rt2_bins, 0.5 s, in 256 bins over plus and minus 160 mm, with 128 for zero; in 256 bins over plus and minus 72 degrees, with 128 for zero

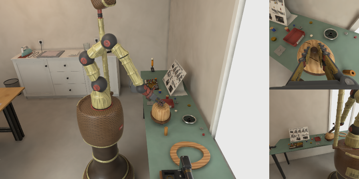R 461 252 190, 38 60 -70, 84 -55 -1, 27. Base. Camera 893 -1093 1083, -40 78 -48, 90 44 -3

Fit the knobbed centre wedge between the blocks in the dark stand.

0 128 128 128 128 128 128 170 128 128 128
